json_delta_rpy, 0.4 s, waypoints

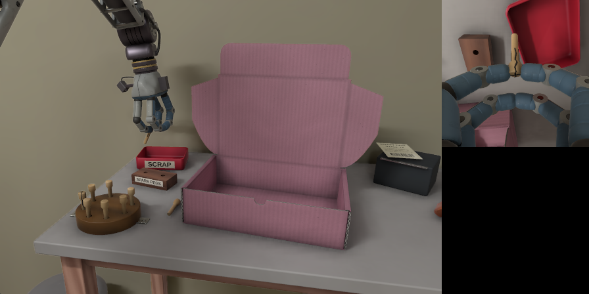R 941 -33 892, 0 -16 -99, 98 -18 3, 8, tips 18 -12 131, 18 13 131, -18 5 131, -18 -6 130. Camera 140 -336 1130, 93 17 -31, 18 -98 1

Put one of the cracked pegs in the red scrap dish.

{"arm": {"position": {"x": 54.4, "y": 6.2, "z": -32.0}, "rotation": {"roll": 9.1, "pitch": -0.6, "yaw": -4.5}, "grip": 0.00, "thumb": {"thumb_x": 0.0, "thumb_y": 4.9, "thumb_z": -2.6}, "index": {"index_x": 0.0, "index_y": -7.5, "index_z": -4.0}, "middle": {"middle_x": 0.0, "middle_y": -6.5, "middle_z": -3.5}, "ring": {"ring_x": 0.0, "ring_y": 6.8, "ring_z": -3.7}}}
